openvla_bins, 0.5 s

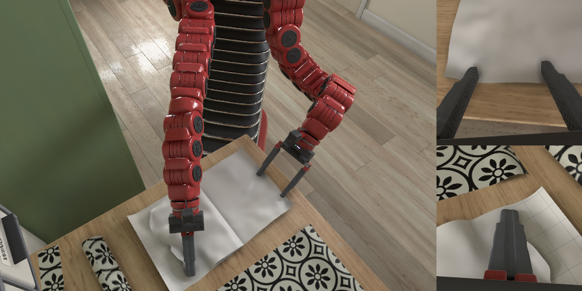R -66 299 741, 8 100 3, -100 8 -6, 0. L 153 105 877, -54 79 28, -67 -61 42, 80. Camera 1595, 0 -57 -82

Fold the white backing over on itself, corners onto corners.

116 135 125 122 128 129 0 128 128 128 128 128 128 255
